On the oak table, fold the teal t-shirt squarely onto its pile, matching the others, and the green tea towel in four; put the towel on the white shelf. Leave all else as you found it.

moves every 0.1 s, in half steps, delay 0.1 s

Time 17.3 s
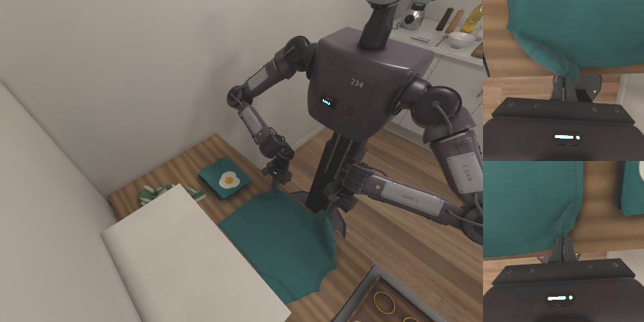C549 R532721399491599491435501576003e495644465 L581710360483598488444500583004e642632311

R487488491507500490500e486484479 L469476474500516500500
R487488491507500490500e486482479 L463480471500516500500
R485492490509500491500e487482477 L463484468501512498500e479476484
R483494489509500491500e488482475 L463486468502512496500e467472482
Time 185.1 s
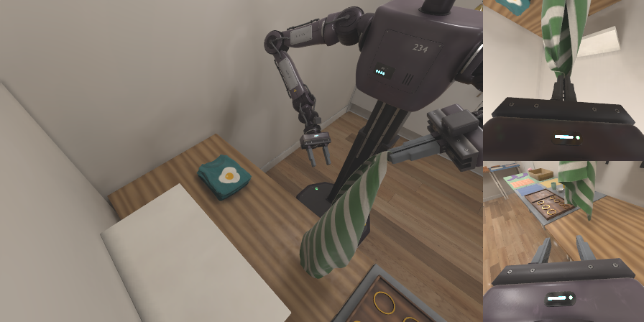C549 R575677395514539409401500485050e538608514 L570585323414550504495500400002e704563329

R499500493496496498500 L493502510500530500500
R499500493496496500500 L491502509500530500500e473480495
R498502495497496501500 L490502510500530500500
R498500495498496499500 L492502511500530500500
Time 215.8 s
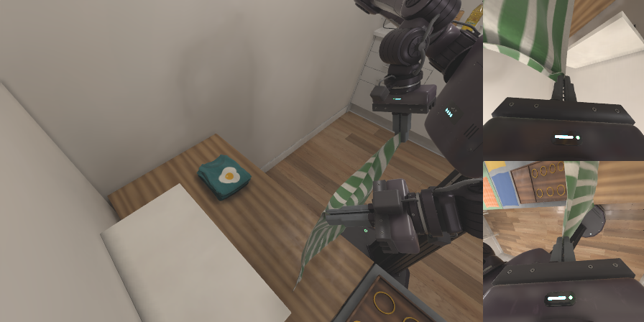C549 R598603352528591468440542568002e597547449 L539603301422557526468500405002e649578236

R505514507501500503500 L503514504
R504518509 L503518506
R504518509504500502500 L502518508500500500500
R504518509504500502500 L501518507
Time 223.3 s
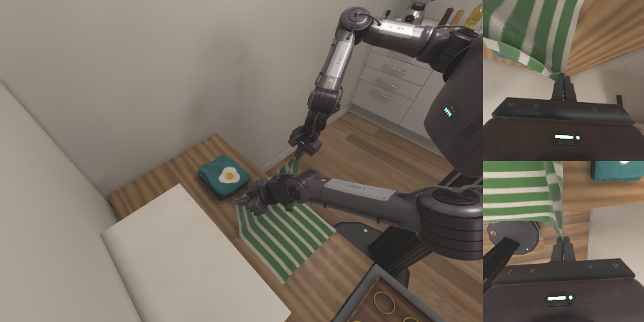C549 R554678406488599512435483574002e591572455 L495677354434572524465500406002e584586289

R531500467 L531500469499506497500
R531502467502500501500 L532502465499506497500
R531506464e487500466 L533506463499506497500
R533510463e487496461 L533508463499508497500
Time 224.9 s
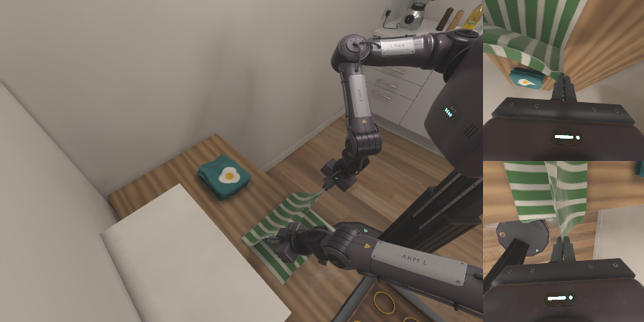C549 R579692377485598516435478573002e584583427 L520691324449579535444500417002e601589260

R521536477502500501500 L522536476497506496500
R522536480501500503500 L521538477497506496500
R519536481501500503500e508542473 L519538481496508498500
R517536482e508538473 L518536483495508497500e502524505
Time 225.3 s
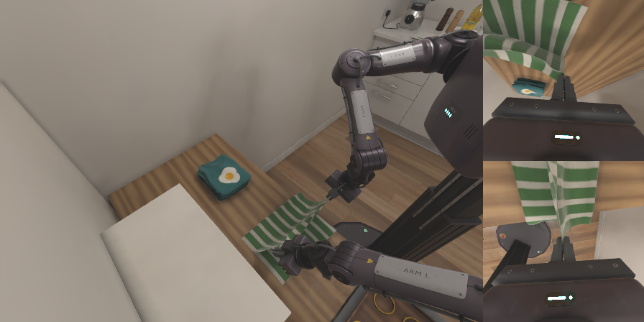C549 R583700371484597517435477573002e584591419 L524699318453581536440500420002e602592259

R517536484502500501500 L517536484496506495500e505528503
R516536488 L516538484497506496500
R514536487 L514536487497506496500
R512536486 L513538489496506495500
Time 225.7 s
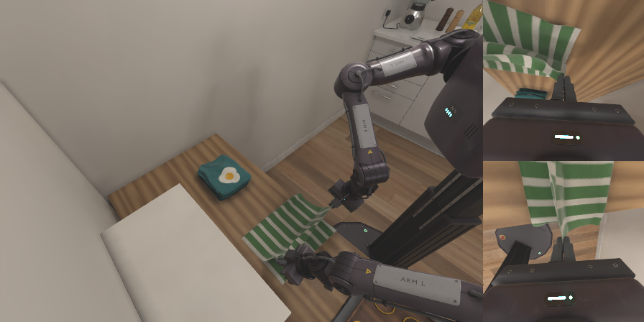C549 R586708367484597519436475573002e586598413 L528708314457583536436500423002e603597259

R512538491501500503500e514540487 L513538489496506495500
R511538492e516546491 L513540489496504495500
R509538491e516540491 L511540492496504495500
R508532493e515532492 L509534496495504497500
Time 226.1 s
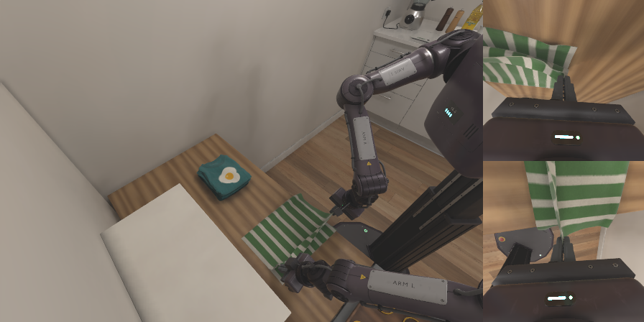C549 R589717364483597519436474572002e589606410 L530717311462585535433500426002e602601262

R505516498e509520496 L505516498
L503502499500502500500
hold
hold
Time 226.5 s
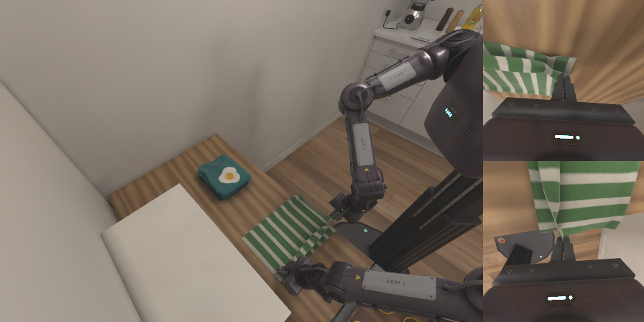C549 R589722363483597519436474572002e591611409 L531722310464587534431500427002e601604264

hold
hold
R502500505 L501496503
hold
hold
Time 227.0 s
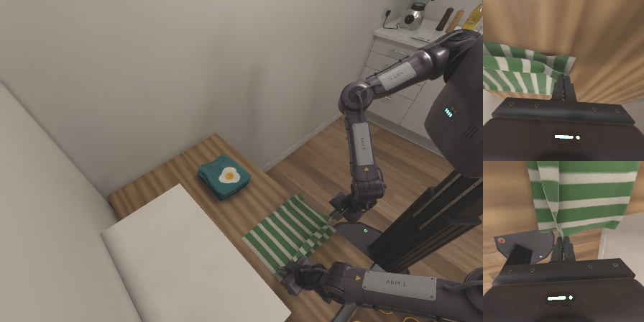C549 R589722364483597519436475572002e591611409 L530722310464587535431500428002e601603264

L503498504
hold
hold
R499482506 L498482508500498500500
R493466512 L493466512501496503500
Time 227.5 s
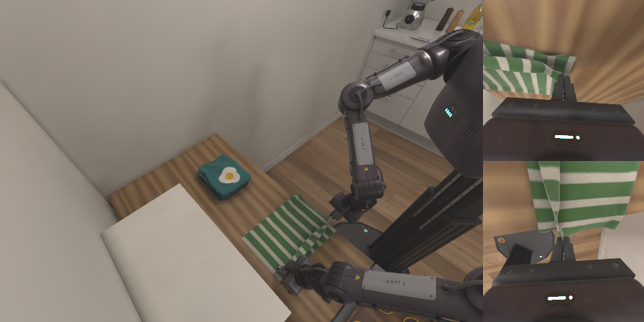C549 R589721364483597519436475572002e591611409 L531722310464587534431500427002e601603265

R491462516 L490460518503496504500
R490464518 L490462519504496502500
R488464518 L487462520501496503500
R487464520499500497500 L486462522501496503500
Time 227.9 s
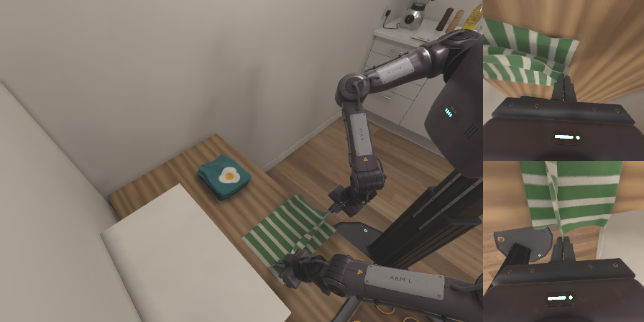C549 R587713367483597519436475572002e589606414 L528714314461585535434500425002e601600263

R485464524 L486464522503496504500
R485464524 L483464523503496504500
R484466525e491470525 L481464526504494502500
R481466526498500499500e492468532 L482464529504494502500
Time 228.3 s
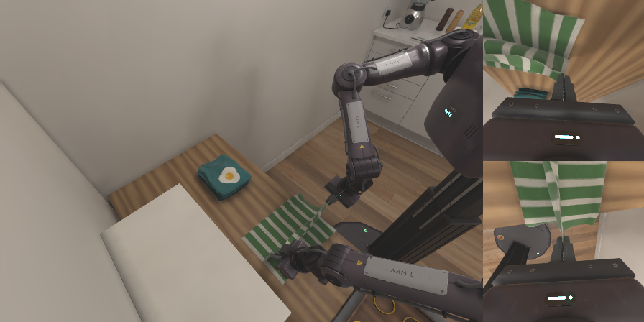C549 R583705372484597518435476572002e586601421 L524706319458584535437500423002e601597262

R479466530e494472536 L479464530503496504500
R478466532e496474537 L476464532502496505500
R475466534500500500500e498474538 L476464537503494504500
R474466536498500499500e500474541 L475464539503494504500
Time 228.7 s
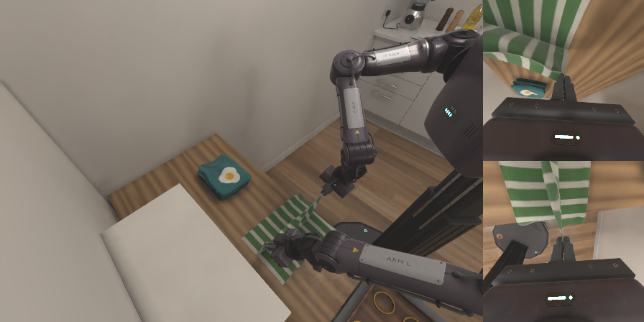C549 R578698378485597517435477573002e585594428 L518698325454582535440500420002e599595264

R470466538e501470539 L471464537503494504500
R469468540498500499500 L469466540503496504500
R468468542 L468466542502496505500
R469470540498500499500 L471468541502494505500
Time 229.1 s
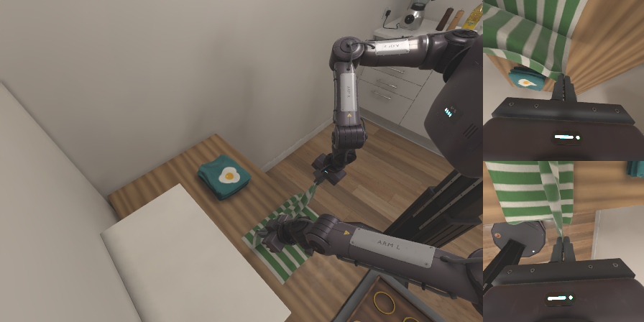C549 R571691386486598516435479573002e585588438 L511691334451580535443500418002e595594268

R484482525 L481480526
R497492510 L495492509
hold
hold
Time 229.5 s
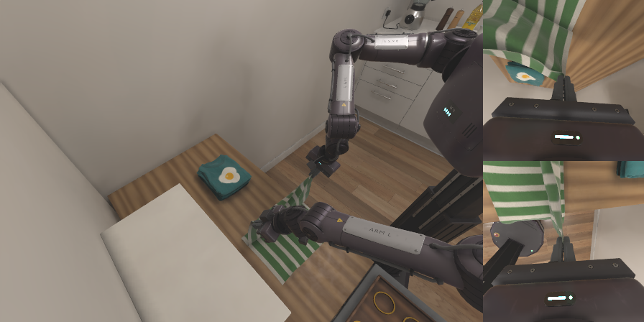C549 R567688391486598515435480573002e587584444 L507688338448579534445500417002e593593272

hold
L504498502
hold
hold
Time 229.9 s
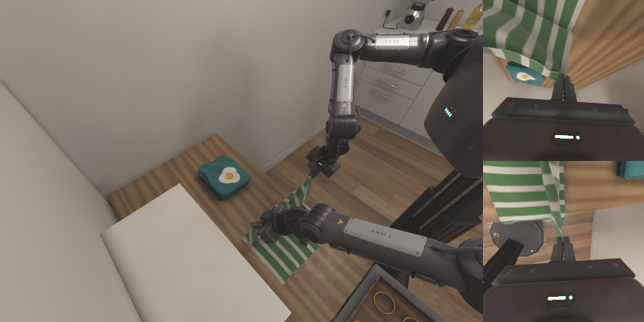C549 R567688391486598515435479573002e587584444 L508688338448579534445500417002e593593271

hold
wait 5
R501496503 L501494503
R494476511e499476506 L493474512500498500500
R487456520e503450511 L484454525502496501500e493494512
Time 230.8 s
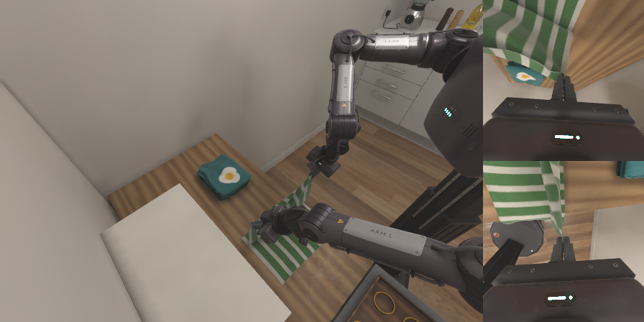C549 R567687391486598515435479573002e587584444 L507687338448579534445500417002e593593271

R483450527e507452517 L478450532e485480524
R483456527499500497500e508470523 L479458530499496502500e478478532
R483466527e509480521 L479464530501496503500e482488529
R482472524e508482518 L480472528501496503500
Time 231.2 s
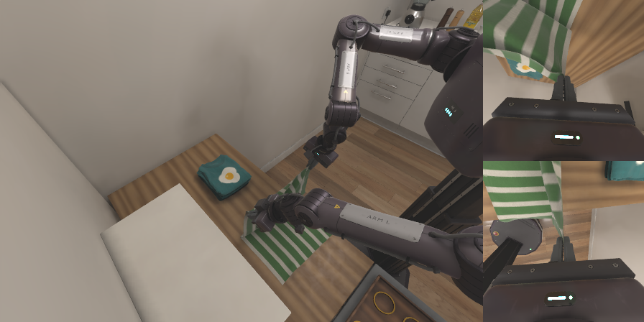C549 R563678396487598515435480573002e588575448 L503678344447578533447500415002e590589275

R482480524 L481480526501496503500
R482488524500500500500 L480486524501496503500
R481496526498502499500 L481496526503498504500
R479504527 L479504530503496504500
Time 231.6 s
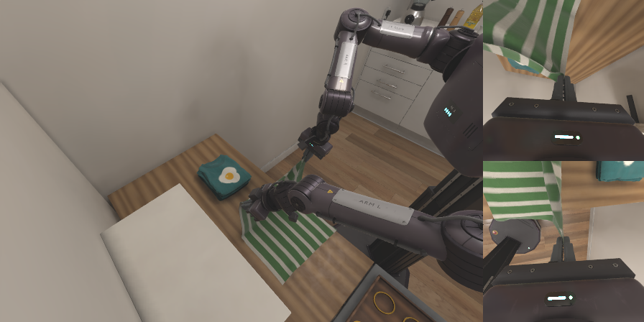C549 R559674401487598514435481573002e590572453 L498674350445577532449500414002e587588280

R477514531 L479512530501496503500
R478518529498498499500 L478516529501496503500
R485516524 L484516521
R491514516 L492512514501498503500
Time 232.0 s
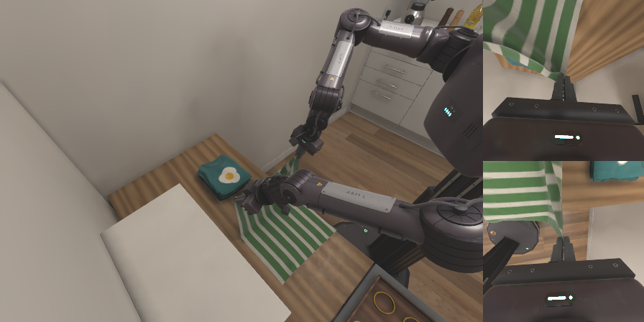C549 R553676407488598513435482574002e592574456 L492676356442575532452500412002e585592289

R500510504 L499508502
R507506492 L508508493
R512506486501500503500 L512506486
R514504483 L515504485500502500500
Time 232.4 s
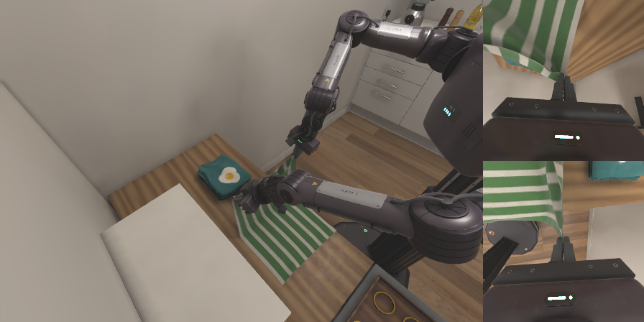C549 R552679409489599513434483573002e592575457 L491679358441575531452500412002e585594291

R517504482502500501500 L517504482499502497500
R518506480 L519506478499502497500
R522510476502500501500 L522508476498502499500
R528512470e490506476 L528510470498504499500
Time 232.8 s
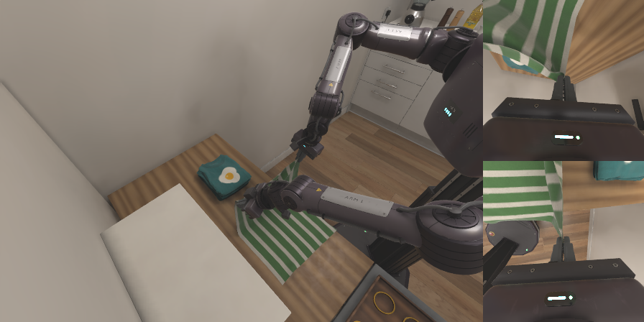C549 R555681405488598514435481573002e591576454 L494681354443575532451500413002e586594287

R535512464e486510467 L533512463499504497500
R539512457502500501500e487514466 L539514457499504497500
R541516454e485518460 L543516455499504497500
R544518453e488522459 L542518452497504496500
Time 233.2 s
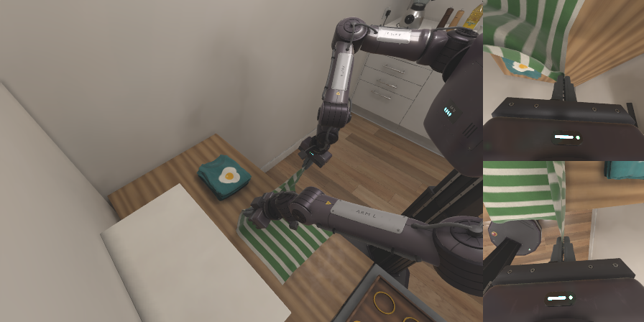C549 R562684397487598515435480573002e588578448 L501684346445577533449500414002e589593278

R540518456e487518461 L540520456497506496500
R537522461501500503500 L538524459497506496500
R532526465 L533524463497506496500
R531528469502500501500 L531526467497506496500
